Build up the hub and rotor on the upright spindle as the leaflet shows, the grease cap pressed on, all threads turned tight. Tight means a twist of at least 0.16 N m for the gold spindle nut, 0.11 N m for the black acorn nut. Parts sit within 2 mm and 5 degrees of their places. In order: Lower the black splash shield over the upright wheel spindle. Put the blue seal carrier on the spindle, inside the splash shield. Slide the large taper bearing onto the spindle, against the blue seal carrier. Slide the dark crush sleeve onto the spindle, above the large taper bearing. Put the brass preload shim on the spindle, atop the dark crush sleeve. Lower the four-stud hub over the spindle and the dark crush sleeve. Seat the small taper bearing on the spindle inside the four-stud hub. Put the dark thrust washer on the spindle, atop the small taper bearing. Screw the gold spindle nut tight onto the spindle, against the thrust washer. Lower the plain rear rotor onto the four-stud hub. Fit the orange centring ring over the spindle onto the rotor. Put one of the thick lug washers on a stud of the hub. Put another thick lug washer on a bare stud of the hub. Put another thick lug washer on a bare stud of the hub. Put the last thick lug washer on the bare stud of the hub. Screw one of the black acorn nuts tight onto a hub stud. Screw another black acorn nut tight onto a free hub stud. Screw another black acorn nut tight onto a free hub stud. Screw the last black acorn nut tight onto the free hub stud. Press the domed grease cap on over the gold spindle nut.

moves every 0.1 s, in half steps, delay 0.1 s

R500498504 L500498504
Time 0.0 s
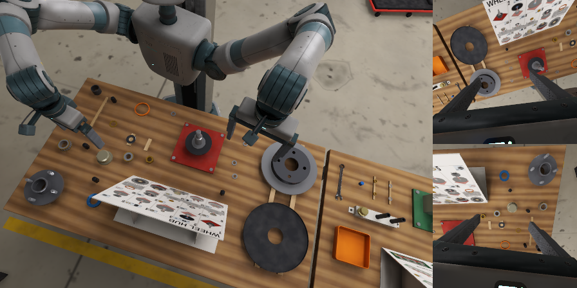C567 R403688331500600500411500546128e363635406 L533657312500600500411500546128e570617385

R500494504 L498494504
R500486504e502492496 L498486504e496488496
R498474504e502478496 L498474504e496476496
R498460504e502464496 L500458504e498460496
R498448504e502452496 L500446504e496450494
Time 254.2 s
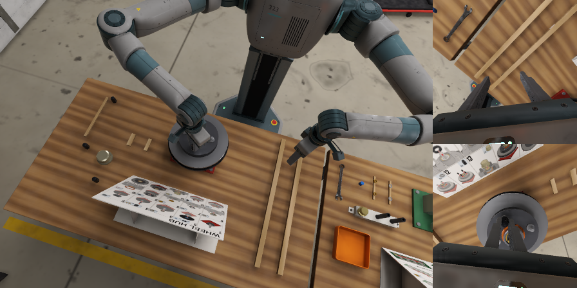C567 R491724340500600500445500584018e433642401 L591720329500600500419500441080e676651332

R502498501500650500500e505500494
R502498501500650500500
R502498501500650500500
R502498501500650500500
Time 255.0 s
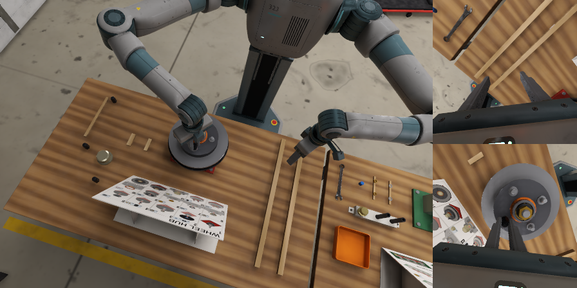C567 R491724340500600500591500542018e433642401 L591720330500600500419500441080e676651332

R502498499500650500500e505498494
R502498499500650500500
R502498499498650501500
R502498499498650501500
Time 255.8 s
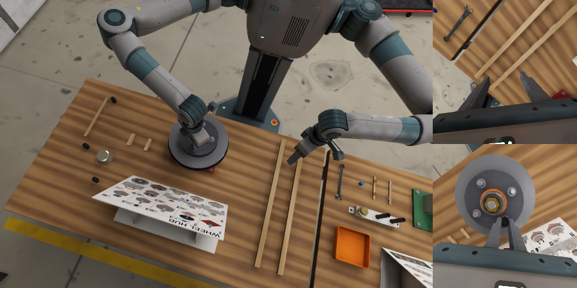C567 R491724340500600500538500408018e433642401 L591720329500600500419500441080e676651332

R500498500500648500500e505498494
R500498500500642500500
R500498500500606500500
hold
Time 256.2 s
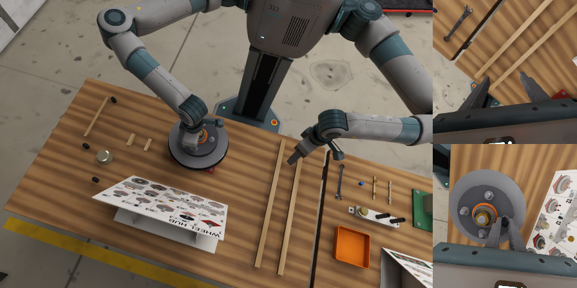C567 R491724340500600500472500404018e433641401 L591720329500600500419500441080e676651332

hold
R501498502500510500500
hold
hold
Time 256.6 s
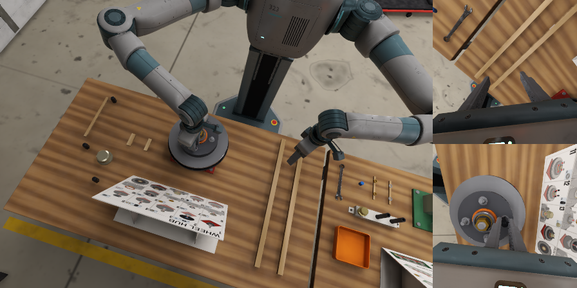C567 R491724340500600500455500411018e434641401 L591720329500600500419500441080e676651332

hold
R501498502500500500510
hold
hold
hold
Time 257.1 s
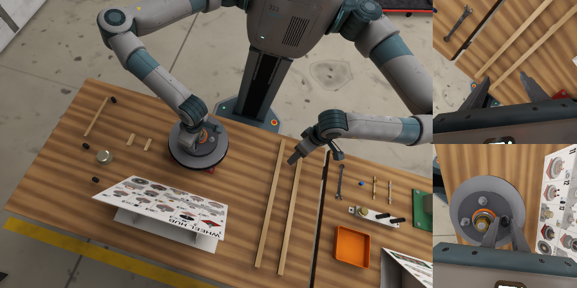C567 R491724340500600500454500411028e434641401 L591720329500600500419500441080e676651332

R501498502500492500500
R501498502500454500500
R501498502500408500500
R501498502500372500500
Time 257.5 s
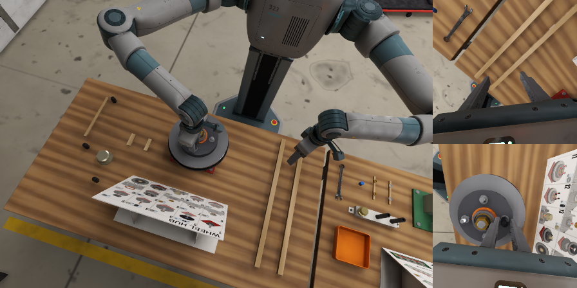C567 R491724340500600500472500404028e434642401 L591720329500600500419500441080e676651332

R499498502500354500500e500500500
R499498502498348501500
R501498502498346501500
R501496502498344501500
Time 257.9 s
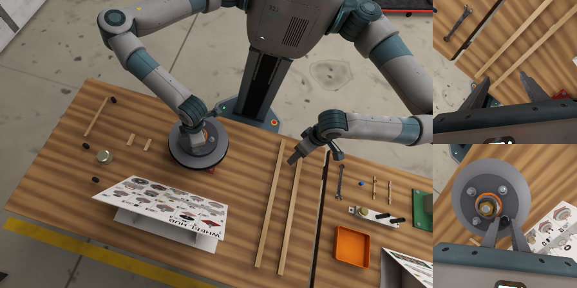C567 R491724340500600500540500408028e433642401 L591720329500600500419500441080e676651332

R501496502500344500500e501502498
R501498502500344500500
R501498502500344500500
R501500504500344500500e505500494
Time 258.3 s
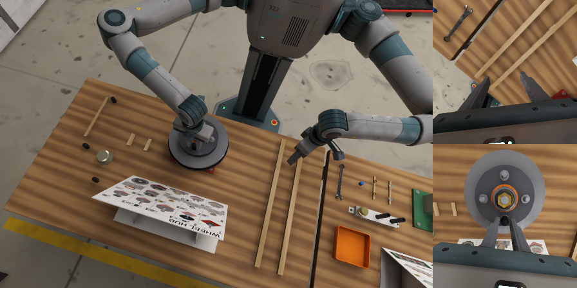C567 R491724340500600500595500468028e433642401 L591720329500600500419500441080e676651332

R501498504500344500500
R501498504500344500500
R501496502500344500500
R501498502500344500500e501504498
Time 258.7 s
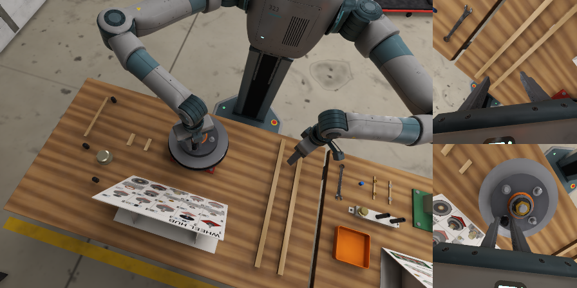C567 R491724340500600500581500558028e433642401 L591720329500600500419500441080e676651332

R501498502500346500500
R501498502500346500500
R501498502500344500500e505500494
R501498502500344500500
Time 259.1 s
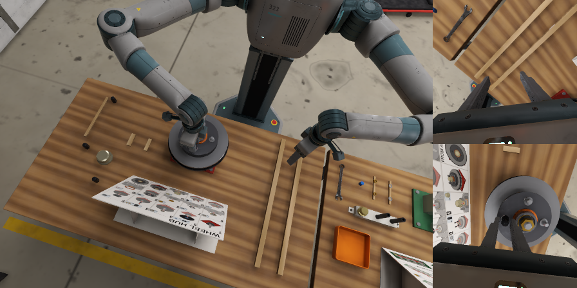C567 R491723340500600500522500598028e433642401 L591720329500600500419500441080e676651332

R501498502500352500500
R501498504500390500500
hold
hold
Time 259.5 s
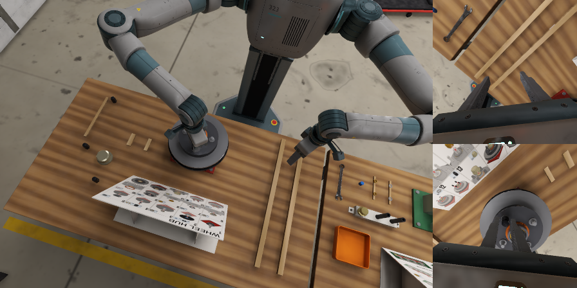C567 R491723340500600500449500586028e433643401 L591720329500600500419500441080e676651332

R501498502500490500472
hold
hold
hold
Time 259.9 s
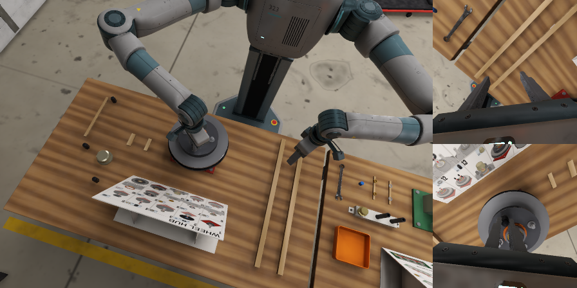C567 R491723340500600500445500584018e433643401 L591720330500600500419500441080e676651332

R500498500500508500500
R500498500500548500500
R500498500500592500500e500496500
R500498500500628500500
R500498500500646500500
